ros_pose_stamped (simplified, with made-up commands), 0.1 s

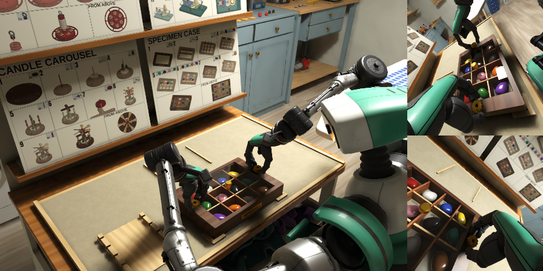R 459 -10 72, 0 0 -100, 100 -7 0, 27, tips 16 26 124, 24 69 126, 6 68 124, -10 43 56, -22 41 51. L 482 241 71, -1 0 -100, -22 98 1, 29, tips 16 -25 124, 23 -69 125, 6 -69 125, -10 -41 60, -22 -40 56. Base. Camera -50 763 709, 60 -62 -50, -72 -70 1
right_pose: {position: {x: 0.4594, y: -0.0097, z: 0.0723}, orientation: {x: -0.732, y: -0.681, z: 0.002, w: 0.001}}
right_gripper: {position: 0.0271}
right_thumb: {thumb_x: 0.0159, thumb_y: 0.0261, thumb_z: 0.1240}
right_index: {index_x: 0.0239, index_y: 0.0686, index_z: 0.1256}
right_middle: {middle_x: 0.0056, middle_y: 0.0679, middle_z: 0.1242}
right_ring: {ring_x: -0.0104, ring_y: 0.0425, ring_z: 0.0564}
right_little: {little_x: -0.0217, little_y: 0.0411, little_z: 0.0515}
left_pose: {position: {x: 0.4817, y: 0.2406, z: 0.0711}, orientation: {x: 0.110, y: -0.994, z: -0.002, w: 0.007}}
left_gripper: {position: 0.0293}
left_thumb: {thumb_x: 0.0156, thumb_y: -0.0247, thumb_z: 0.1239}
left_index: {index_x: 0.0232, index_y: -0.0690, index_z: 0.1252}
left_middle: {middle_x: 0.0064, middle_y: -0.0690, middle_z: 0.1248}
left_ring: {ring_x: -0.0097, ring_y: -0.0414, ring_z: 0.0604}
left_little: {little_x: -0.0215, little_y: -0.0401, little_z: 0.0558}
base: {forward: 0.0000, left: 0.0000, turn_left: 0.000}

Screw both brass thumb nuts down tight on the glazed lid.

right_pose: {position: {x: 0.4597, y: -0.0095, z: 0.0729}, orientation: {x: -0.546, y: -0.838, z: -0.002, w: 0.000}}
right_gripper: {position: 0.0284}
right_thumb: {thumb_x: 0.0150, thumb_y: 0.0256, thumb_z: 0.1248}
right_middle: {middle_x: 0.0066, middle_y: 0.0688, middle_z: 0.1252}
right_ring: {ring_x: -0.0104, ring_y: 0.0405, ring_z: 0.0624}
right_little: {little_x: -0.0217, little_y: 0.0391, little_z: 0.0565}
left_pose: {position: {x: 0.4821, y: 0.2407, z: 0.0707}, orientation: {x: 0.352, y: -0.936, z: -0.003, w: 0.004}}
left_gripper: {position: 0.0295}
left_thumb: {thumb_x: 0.0158, thumb_y: -0.0244, thumb_z: 0.1240}
left_index: {index_x: 0.0233, index_y: -0.0692, index_z: 0.1252}
left_middle: {middle_x: 0.0063, middle_y: -0.0694, middle_z: 0.1248}
left_ring: {ring_x: -0.0097, ring_y: -0.0394, ring_z: 0.0644}
left_little: {little_x: -0.0215, little_y: -0.0401, little_z: 0.0578}
base: {forward: 0.0001, left: 0.0000, turn_left: 0.000}
